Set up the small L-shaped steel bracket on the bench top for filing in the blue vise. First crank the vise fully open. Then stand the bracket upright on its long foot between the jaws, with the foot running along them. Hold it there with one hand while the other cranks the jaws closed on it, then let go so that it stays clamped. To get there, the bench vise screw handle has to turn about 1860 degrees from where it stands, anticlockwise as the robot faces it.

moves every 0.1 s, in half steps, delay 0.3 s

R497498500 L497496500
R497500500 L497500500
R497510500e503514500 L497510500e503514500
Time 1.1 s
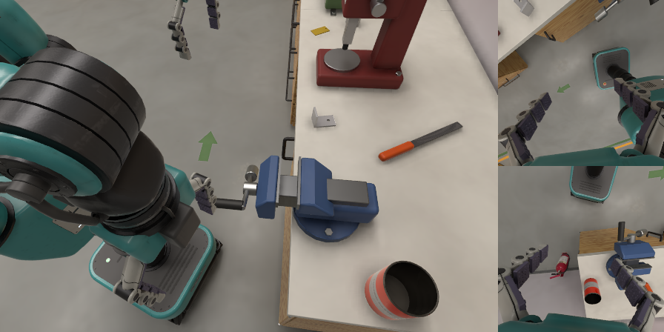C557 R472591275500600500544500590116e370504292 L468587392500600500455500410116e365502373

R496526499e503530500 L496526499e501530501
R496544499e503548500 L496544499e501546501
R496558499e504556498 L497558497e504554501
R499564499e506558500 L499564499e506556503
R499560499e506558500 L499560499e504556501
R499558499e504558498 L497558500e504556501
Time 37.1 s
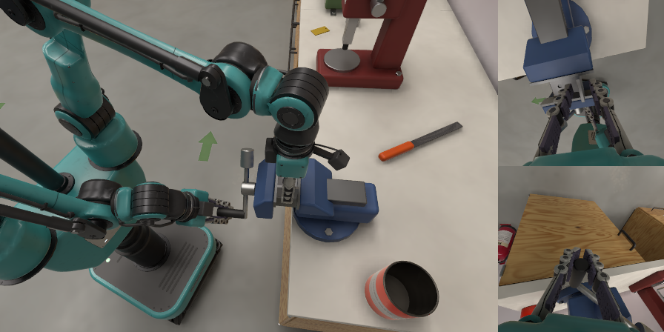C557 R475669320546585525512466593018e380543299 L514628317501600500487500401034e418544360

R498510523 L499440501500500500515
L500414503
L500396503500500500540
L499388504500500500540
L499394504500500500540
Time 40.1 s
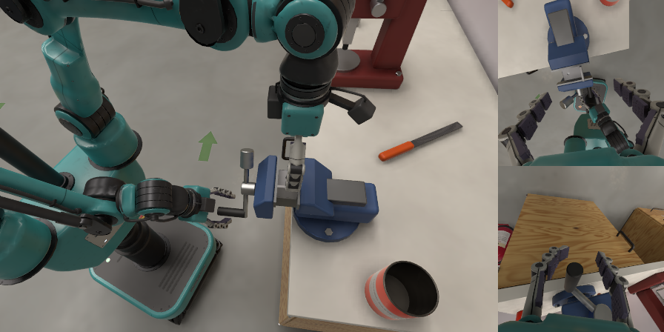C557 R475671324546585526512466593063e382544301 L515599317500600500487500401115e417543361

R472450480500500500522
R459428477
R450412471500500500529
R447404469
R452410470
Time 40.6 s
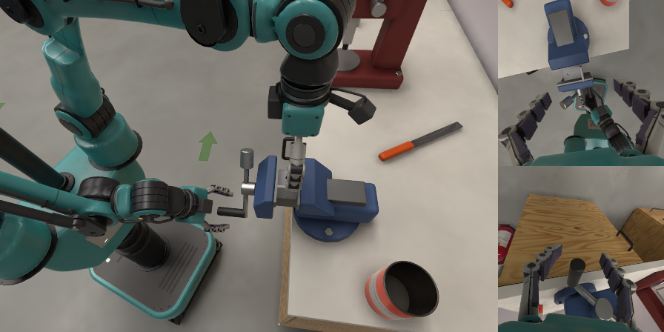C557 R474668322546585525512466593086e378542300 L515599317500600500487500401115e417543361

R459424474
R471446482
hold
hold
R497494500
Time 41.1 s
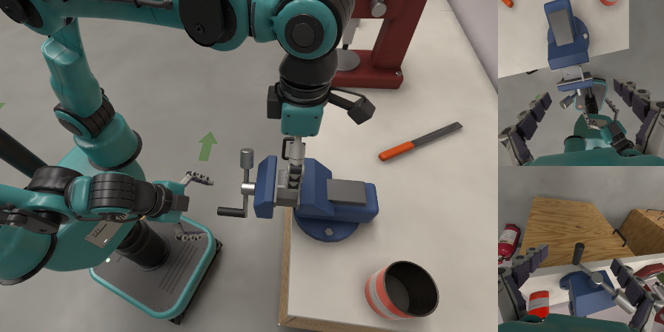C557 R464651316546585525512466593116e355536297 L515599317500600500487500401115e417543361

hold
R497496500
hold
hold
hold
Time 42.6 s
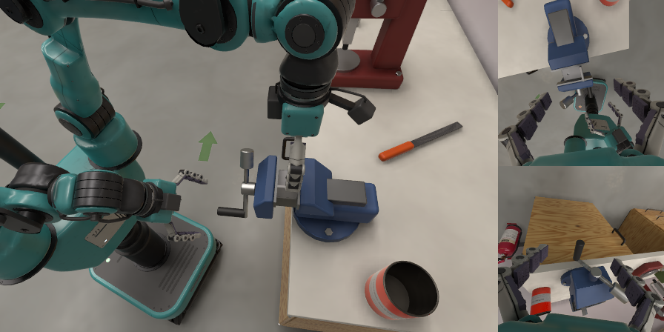C557 R462647315546585525512466593116e349535297 L515599317500600500487501401115e417543361

done
